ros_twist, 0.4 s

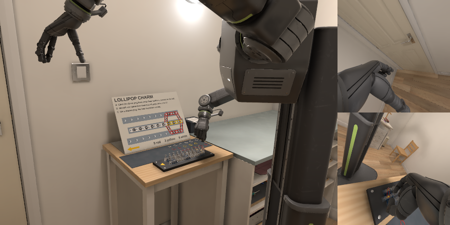R 146 -405 67, 0 0 -100, 27 96 0, 6, tips 14 26 91, 15 53 91, 6 37 62, -8 34 55, -18 33 50. L 569 70 461, 0 0 -100, -100 0 0, 81, tips 13 10 103, 18 -89 104, 3 -89 105, -11 -90 102, -24 -88 86. Base. Camera 238 682 466, 7 -97 -23, -100 -8 1

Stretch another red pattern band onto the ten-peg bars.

right_twist: {linear: {x: -0.019, y: -0.075, z: -0.004}, angular: {x: 0.03, y: 0.04, z: -0.67}}
right_gripper: {position: 0.006}
right_thumb: {thumb_x: 0.000, thumb_y: 0.000, thumb_z: 0.000}
right_index: {index_x: 0.000, index_y: 0.000, index_z: 0.000}
right_middle: {middle_x: 0.000, middle_y: 0.000, middle_z: 0.000}
right_ring: {ring_x: 0.000, ring_y: 0.000, ring_z: 0.000}
right_little: {little_x: 0.000, little_y: 0.000, little_z: 0.000}
left_twist: {linear: {x: 0.000, y: 0.000, z: 0.000}, angular: {x: 0.00, y: 0.00, z: 0.00}}
left_gripper: {position: 0.081}
left_thumb: {thumb_x: 0.000, thumb_y: 0.000, thumb_z: 0.000}
left_index: {index_x: 0.000, index_y: 0.000, index_z: 0.000}
left_middle: {middle_x: 0.000, middle_y: 0.000, middle_z: 0.000}
left_ring: {ring_x: 0.000, ring_y: 0.000, ring_z: 0.000}
left_little: {little_x: 0.000, little_y: 0.000, little_z: 0.000}
cmd_vel: {linear: {x: 0.000, y: 0.000}, angular: {z: 0.000}}
